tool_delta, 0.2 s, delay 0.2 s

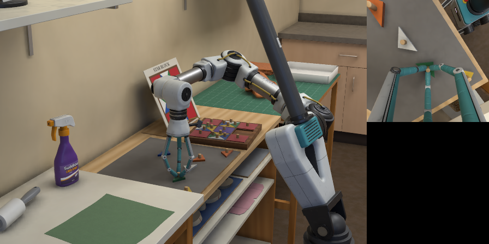R -18 801 1827, 0 100 0, -7 0 -100, 7, tips 0 -10 199, 9 5 199, -8 5 198. Base. Camera 1590, 0 32 95, 100 0 0

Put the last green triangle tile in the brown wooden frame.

R502495473500500500493t500511496i484491493m515492494 B500500500
